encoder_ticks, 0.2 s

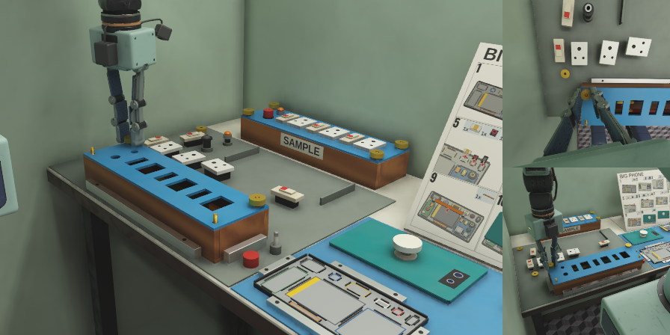R joints -63 42 -43 118 48 38 152, 408 201 880, 1 1 -100, 27 -96 0, 21. Torso joints 392. Base. Camera -69 -619 1200, 64 67 -38, 73 -68 2
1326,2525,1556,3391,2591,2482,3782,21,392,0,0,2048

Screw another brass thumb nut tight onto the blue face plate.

1325,2524,1556,3393,2591,2481,3782,36,392,0,0,2048
